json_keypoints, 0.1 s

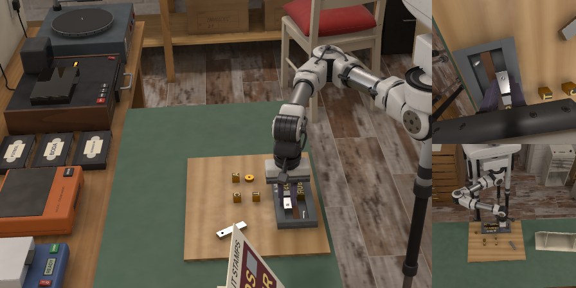R 589 -55 44, 0 0 -100, 97 -25 0, 20. Base. Camera 1080 1266 1150, -19 -81 -55, -96 26 -5
{"arm": {"points": [589.4, -55.1, 164.0, 569.6, -49.9, 44.1, 608.5, -59.9, 44.0]}, "base": [0.0, 0.0, 0.000]}

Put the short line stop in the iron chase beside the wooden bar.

{"arm": {"points": [589.4, -55.0, 164.0, 562.3, -48.0, 44.1, 615.8, -61.8, 43.9]}, "base": [-0.1, 0.1, 0.000]}
